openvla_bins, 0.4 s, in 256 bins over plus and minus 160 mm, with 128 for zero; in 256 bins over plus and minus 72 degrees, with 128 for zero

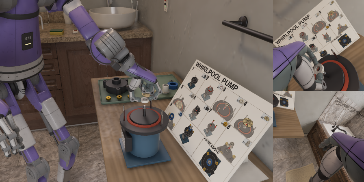R -327 115 595, -1 89 45, 85 25 -47, 96, tips 15 -12 123, 21 106 124, 4 106 125, -13 107 122. L 27 35 797, -1 89 45, -97 9 -20, 13, tips 18 -27 107, 18 -65 108, 7 -44 64, -10 -42 58. Base. Camera 596, 1 -89 -45

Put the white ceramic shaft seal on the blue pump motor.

128 128 128 128 128 128 255 128 128 128 128 128 128 128 128 128 128 128 128 127 135 133 128 128 128 25 128 128 128 128 128 128 128 128 128 128 128 128 128 128 128
